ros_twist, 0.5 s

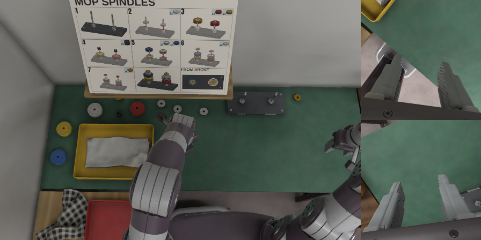R 319 -419 252, -1 0 -100, 26 96 0, 49. L 367 83 234, -1 1 -100, 50 -87 -1, 50. Base. Camera 105 100 1287, 32 -2 -95, -7 -100 -1

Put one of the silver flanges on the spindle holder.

right_twist: {linear: {x: 0.004, y: -0.007, z: -0.004}, angular: {x: 0.01, y: 0.00, z: 0.00}}
right_gripper: {position: 0.049}
left_twist: {linear: {x: 0.004, y: -0.007, z: -0.001}, angular: {x: 0.01, y: 0.00, z: 0.00}}
left_gripper: {position: 0.050}
cmd_vel: {linear: {x: 0.050, y: -0.089}, angular: {z: 0.003}}
